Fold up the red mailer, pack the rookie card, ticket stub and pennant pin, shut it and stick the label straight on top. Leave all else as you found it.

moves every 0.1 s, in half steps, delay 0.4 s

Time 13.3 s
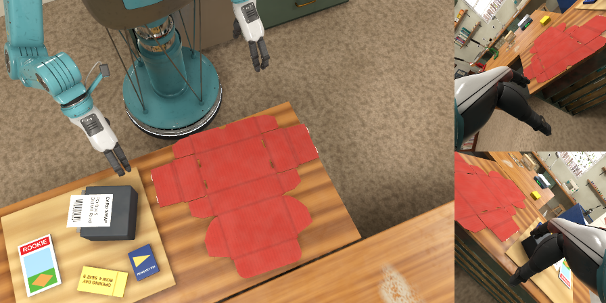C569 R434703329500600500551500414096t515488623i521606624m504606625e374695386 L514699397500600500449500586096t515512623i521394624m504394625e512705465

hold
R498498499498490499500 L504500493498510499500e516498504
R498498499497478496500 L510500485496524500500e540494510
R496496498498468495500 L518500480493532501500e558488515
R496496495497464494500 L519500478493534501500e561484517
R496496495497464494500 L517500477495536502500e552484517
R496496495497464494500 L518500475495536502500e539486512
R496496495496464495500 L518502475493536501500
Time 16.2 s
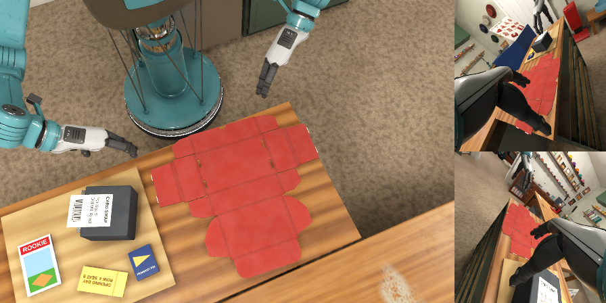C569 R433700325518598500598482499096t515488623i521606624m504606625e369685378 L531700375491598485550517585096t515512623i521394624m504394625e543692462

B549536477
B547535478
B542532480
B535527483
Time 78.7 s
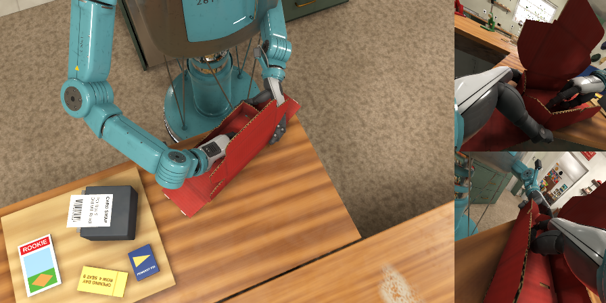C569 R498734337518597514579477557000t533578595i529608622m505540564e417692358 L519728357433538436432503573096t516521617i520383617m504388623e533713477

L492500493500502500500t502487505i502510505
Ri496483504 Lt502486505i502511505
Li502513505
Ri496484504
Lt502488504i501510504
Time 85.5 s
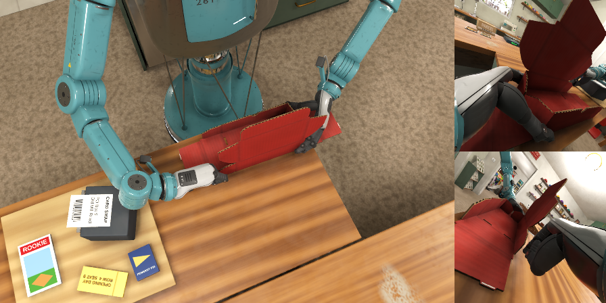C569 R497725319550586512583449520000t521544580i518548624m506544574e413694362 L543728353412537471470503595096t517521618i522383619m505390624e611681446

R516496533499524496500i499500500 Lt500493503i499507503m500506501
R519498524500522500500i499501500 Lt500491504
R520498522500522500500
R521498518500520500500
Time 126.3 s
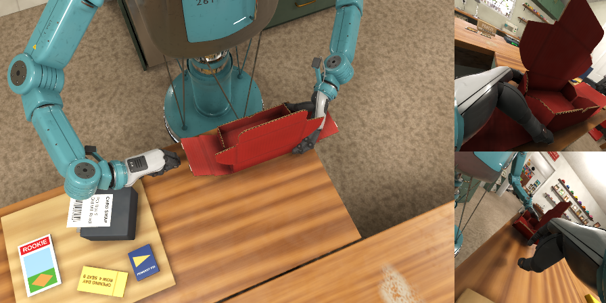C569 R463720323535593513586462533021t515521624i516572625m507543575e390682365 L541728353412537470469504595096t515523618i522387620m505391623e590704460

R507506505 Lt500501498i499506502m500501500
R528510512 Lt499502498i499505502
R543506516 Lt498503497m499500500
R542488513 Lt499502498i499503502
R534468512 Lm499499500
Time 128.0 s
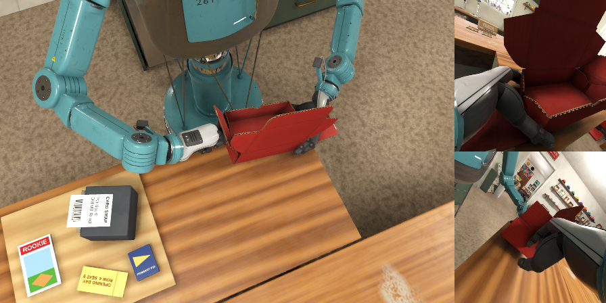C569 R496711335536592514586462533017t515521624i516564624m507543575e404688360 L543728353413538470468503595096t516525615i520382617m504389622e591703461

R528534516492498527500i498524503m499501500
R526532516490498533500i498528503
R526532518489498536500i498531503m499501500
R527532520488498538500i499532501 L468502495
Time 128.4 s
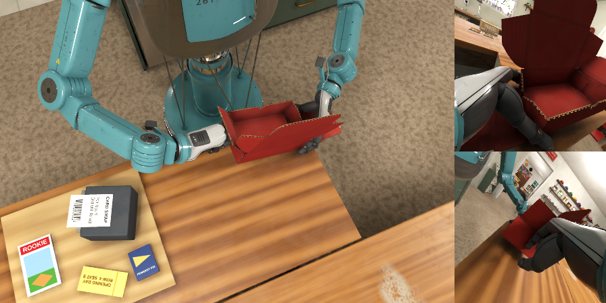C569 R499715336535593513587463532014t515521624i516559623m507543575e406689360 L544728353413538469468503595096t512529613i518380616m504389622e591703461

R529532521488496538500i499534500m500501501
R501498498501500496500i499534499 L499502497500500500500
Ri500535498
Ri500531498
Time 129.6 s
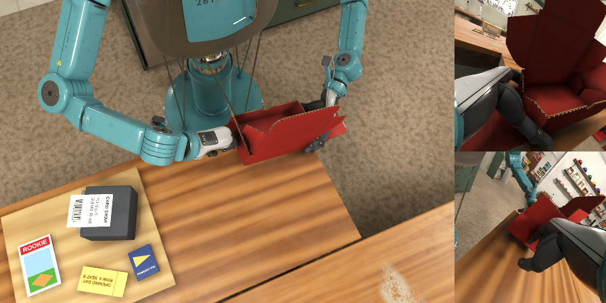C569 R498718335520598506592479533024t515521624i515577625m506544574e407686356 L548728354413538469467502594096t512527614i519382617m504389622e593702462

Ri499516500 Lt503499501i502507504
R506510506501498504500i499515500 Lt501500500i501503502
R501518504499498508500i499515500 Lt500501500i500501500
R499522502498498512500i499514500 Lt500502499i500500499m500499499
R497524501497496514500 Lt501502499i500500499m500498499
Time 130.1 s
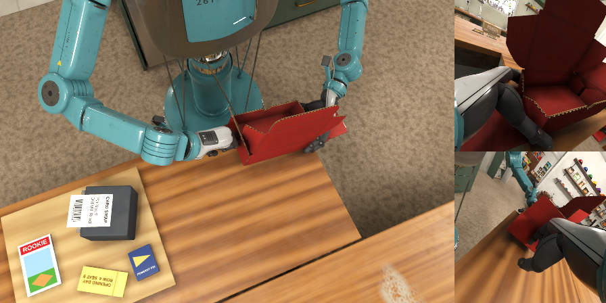C569 R499718335520598506592479533024t515521624i515576625m506544574e408686356 L548728354413538469467502594096t512527614i519382617m504389622e593702462

R499520504496496511500i500512499
R499518504496498511500i500510499
R501516504496500511500i501509499 L488500498
R501516504498498512500i501506499 L486500497
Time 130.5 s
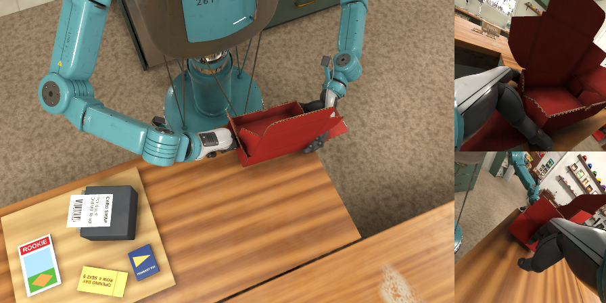C569 R497721334514599505593485533024t515521624i514577626m506544574e409686356 L547728354413538470468502595096t511529613i519380616m504388622e592702462

R501516504498498512500i501504500 L482502496497500501500t503501499i501501501
R501516504496498511500i501503500 L481502495
R502512507497498509500i501502500 L478502496t504500500i501502502
Ri501502500 L478502496t506498502i503504502
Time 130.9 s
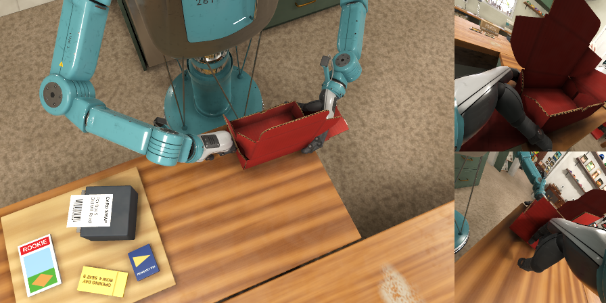C569 R496724334508600503594492534025t515521624i514579626m506544574e409685355 L547728354413538470469502595096t510529613i519379615m504387621e593702462

Ri501503500 L478502496497498501500t505495504i502506503m500501500
Ri500504500 Lt504495504i502507503m500502501
Rm500499500
Ri500506499
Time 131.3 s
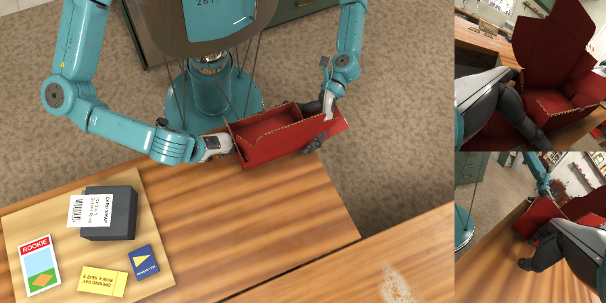C569 R495726334503600501594497534023t515521624i515575626m506544574e410685355 L545728354412538471470502595096t511532610i519378614m504387621e592702461

Lt504500500i502503502
Lt504501499i502502502m500500499
Lt504502499
Ri500510500m500501500 Lt503499500i501504502m500501500
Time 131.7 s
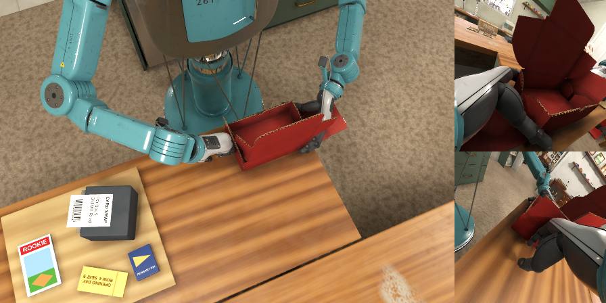C569 R495726334503600501594496535020t515521624i515569625m506543574e410685355 L545728354412537471470503595096t512528614i520380615m504388622e592703461

Lt503498501i501506503
R506502506i500511500
R501502504i500512500
R496502501
R494502500 L483502494
R492500499i500508501 L483502494
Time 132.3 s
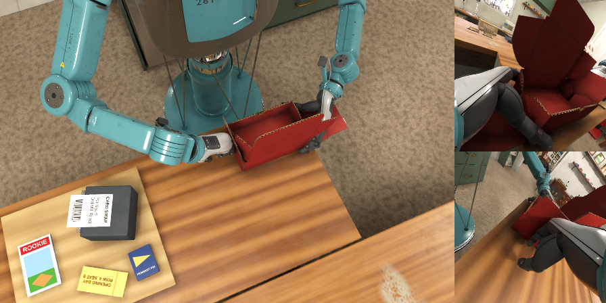C569 R495726334503600501594496535020t515521624i516570625m506544574e410685355 L545728354412537471469503595096t512527614i519380615m504388621e591703461

R490500498i499507501 L483502494
R490500498 L483500494
R488500498i500502500 L485500495
R488500498i500501500 L487500495
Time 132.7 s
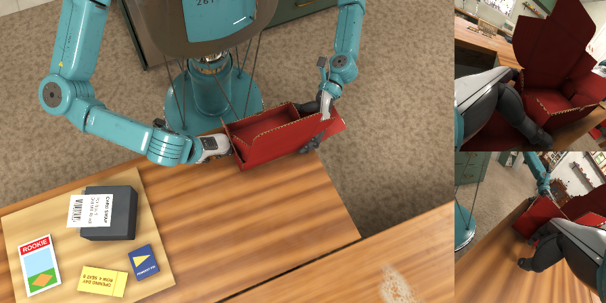C569 R493726333503600501594497535023t515521624i515576625m506544574e408685355 L544728353412537471469503595096t513526614i520380615m504388622e591703461

R486500497i500499500 L489500496t500499500
R485498495i500498500 L489500496
R485498495i501497499m500499500 L491500497
R487500495i501496499 L491500497t498501500m500503501
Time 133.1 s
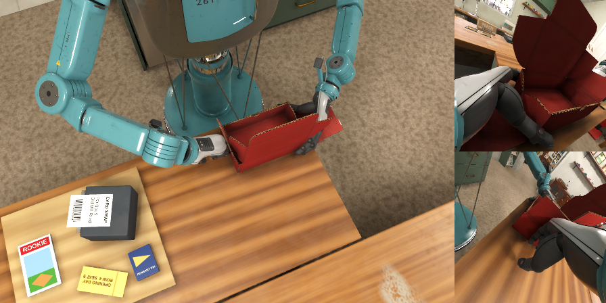C569 R490725332502600501594497535025t515521624i515579626m506544574e407684355 L542728353412537470469503595096t514526614i521381616m504388622e590704460

hold
R496500499i500497500 Lt498499501i500506503m501503501
hold
Rm500501501 Lt499496502
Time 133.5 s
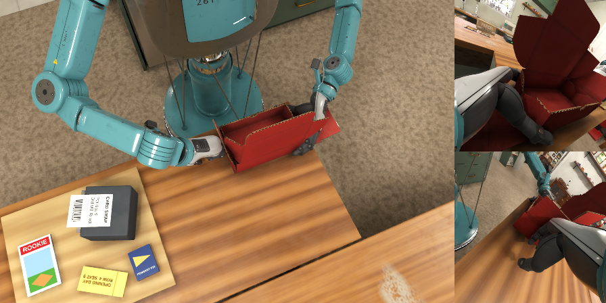C569 R488725331502600501594498535023t515521624i515575625m506543574e405683356 L540728352412537470469503595096t514524615i521381616m504388622e590704459

Li499506503m500504501
Lt499496502i499507503
hold
Lt500496502i500508504m500506501
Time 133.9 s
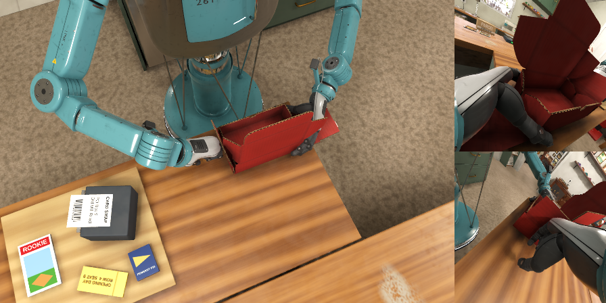C569 R487725331502600501594498535021t515521624i515573625m506543574e405683356 L540728352412537470469503595096t513524616i521382616m505388622e590704459

Rm500500499
R481498493 Lt500494502i499509504
R455492484
R436486477 Lt499492503i499510504m500507501
R433484474
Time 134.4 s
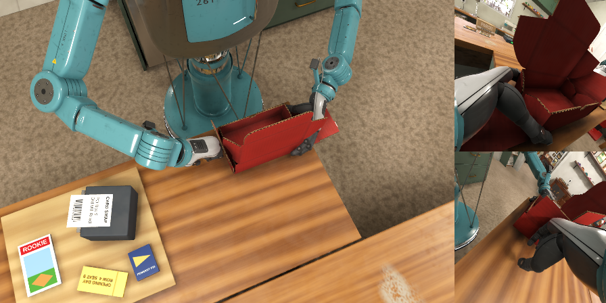C569 R487725331502600501594498535022t515521624i515572625m506544575e405683356 L540728352412537470469503595096t513523617i521383617m505389622e590704459

R435476474 Lt499492503i499511504m501508501
R438468478 Lt499490504
R450452484496500499500
R466438494493500495500 Lt499488505i499510504m501509502
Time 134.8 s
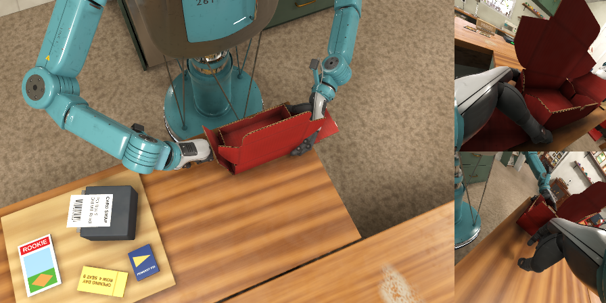C569 R478723327502600501594498535022t515521624i515572625m506544574e398679357 L540728352412537470469503595096t514522617i521384617m504389622e589704459

R491432507484500490500
R515434518478498484500
R538450524475498480500
R554470526473498480500
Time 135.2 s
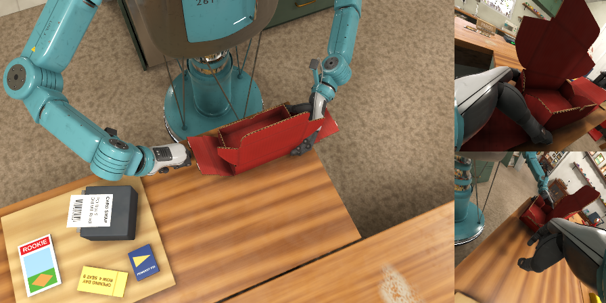C569 R466715323503600499594498535022t515521624i515572625m506544574e391673359 L540728352412537470469503595096t513523617i521386617m504389622e589704459

R561488524473498480500
R562498522473498480500
R556506520475498480500
R547508517476498483500
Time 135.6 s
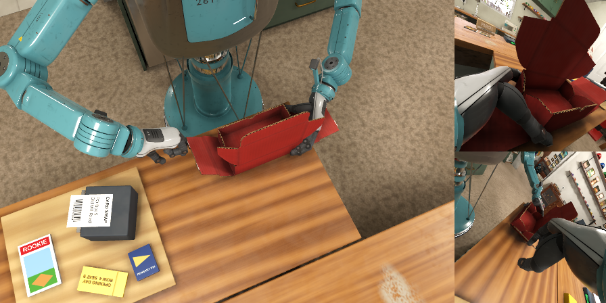C569 R473702327516597481592492537022t515521624i515572625m506544574e386671362 L540728352412537470469503595096t513524617i521387618m504390622e589704459

R530506511483500488500
R513502505
hold
hold
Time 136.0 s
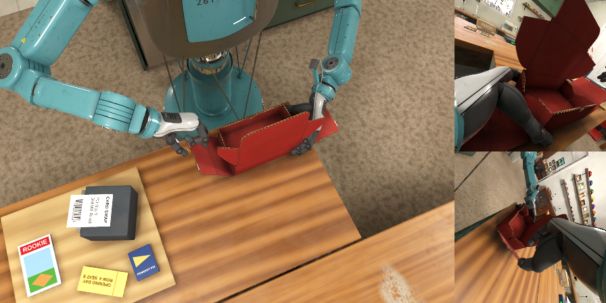C569 R485702331529589465590486540022t515521624i515572625m506544574e387675364 L540728352412537470469503595096t513524617i521387618m504390622e590704459

R528500482
R549500464
R535498457
R503498456
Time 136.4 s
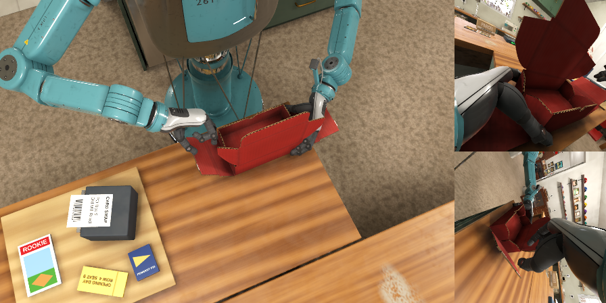C569 R487703331532587462590485541022t515521624i515572625m506544574e387676365 L540728352412537470469503595096t513524617i521387618m504390622e590704459

R494498451 Lt500486505i498508503m501509502
R503500446 L500500500
R513502447 L500500500500502500500
R516506457
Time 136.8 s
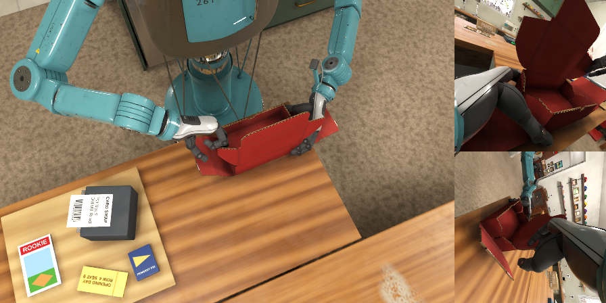C569 R493702324531587462590485541022t515521624i515572625m506544574e395680360 L540728352412537470469503595096t513524617i521387618m505390622e590704459

R517508466i499500500
R516508472 Lt496487504m502510501
R512506485
R504500501
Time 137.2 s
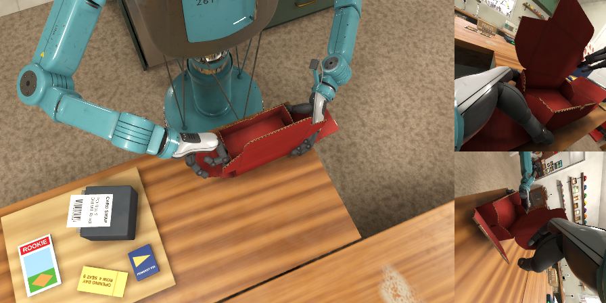C569 R494703314532587462590485541022t515521624i516572625m506544574e401680356 L540728352412537470468503595096t515523617i520386618m504390623e590704459

R494488540
R493478572
R525478573
R558484546i500502501 Lt496489504i500509504m501511502
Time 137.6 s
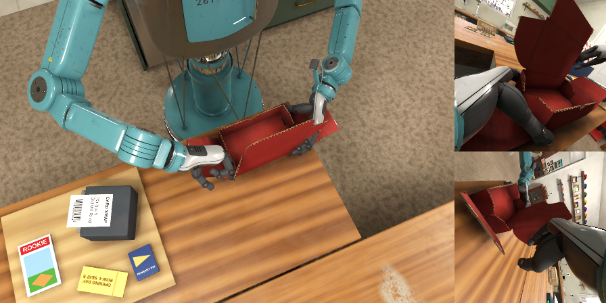C569 R497704310532587462590485541021t515521624i515572625m506544574e404681355 L540728352412537469468503595096t515522617i520386617m505390622e590704459

R558494504
R536500466
R520508452
R516512457i499502500 L497500501
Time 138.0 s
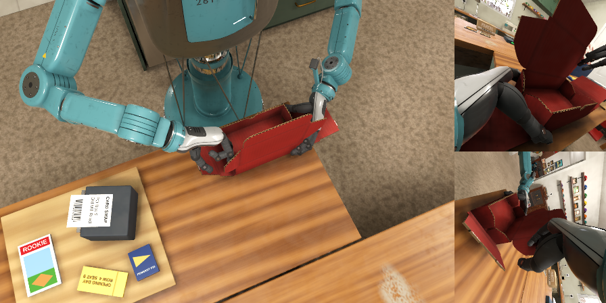C569 R499700322532587462590485541021t515521624i515572625m506544574e403682356 L540728352412537470469503595096t514522617i520386617m505390622e590704459

R511508474 Lt496482505i499512505m502516504
R501502496i500500499 Lt504480505i500515506m499502501
R487492525i500499499 Lt505506499i501496500m498488498
R480488537 Li501490498
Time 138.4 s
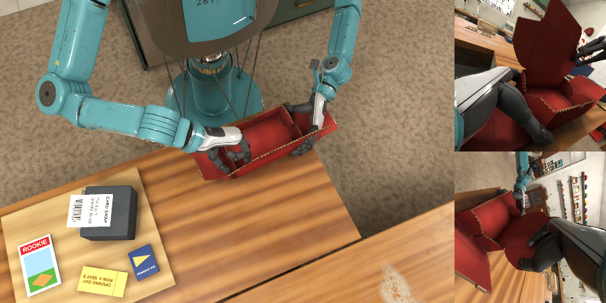C569 R507701316532587462590485541022t515521624i515573626m506544574e411682352 L540728352412537469468503595096t513521618i520389619m505392623e590704459

R487492525
hold
R500502500
hold
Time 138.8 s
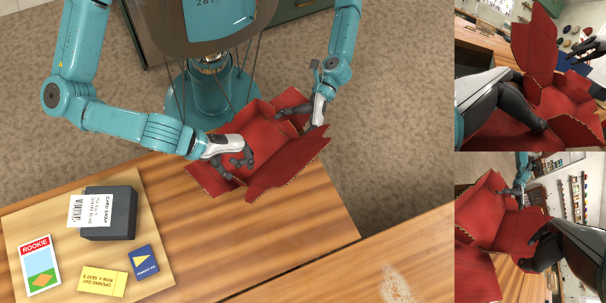C569 R506700317532587462590485541022t515521624i515573625m506544574e408682353 L540728352412537470469503595096t514508623i520397624m505394624e590704459

hold
R483500513
R459500532
R445500542
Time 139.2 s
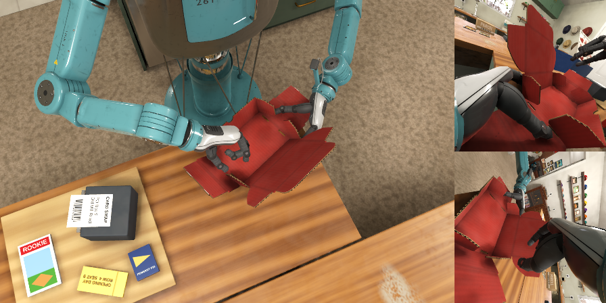C569 R505700319532587462590485541022t515521624i515573625m506544574e408682353 L540728352412537470469503595096t515518620i521389622m504389623e590704459

R446502538
R463504525502498501500
hold
hold
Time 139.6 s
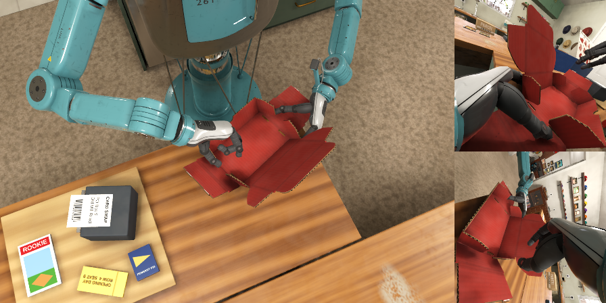C569 R498700324532587461590485540022t515521624i515573625m506544574e399681357 L540728352412537470469503595096t515518620i521389622m504389623e590704459

hold
hold
R528506516508496507500 L503498503t500503498i500497498m500496498
R557514529515490516500 L507498505t500507496i500491494m500491494
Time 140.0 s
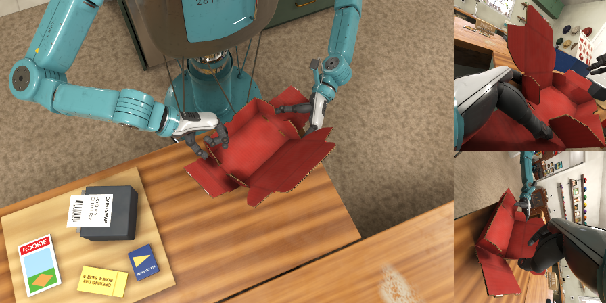C569 R493700328532587462590485541022t515521624i515573625m506544574e394679360 L540728352412537470469503595096t515518620i521389622m504389623e590704459

R572522537519488519500 L509498505t501513492i500488491m500487490
R569532538520488520500 L506496506t501515489i500485488m500486488
R560546539520486520500 Lt499511491i500489490m500489491
R553558536520486520500 Lt499505494
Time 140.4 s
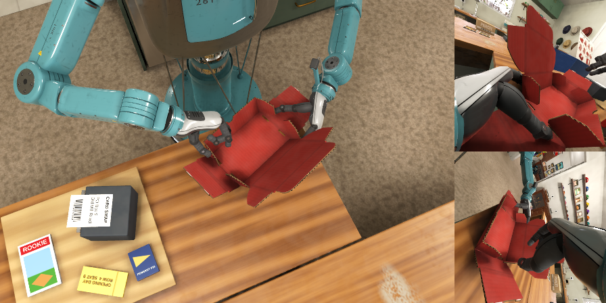C569 R501702332527592470589489544022t515521624i515573625m506544574e401681356 L541728352412537470469503595096t515522618i521384618m504383619e590704460

R542568530520488520500 Lt499503497
R532570524520488522500 Lt500501498
R519566518520488520500 Li500499500
R513560511517488517500
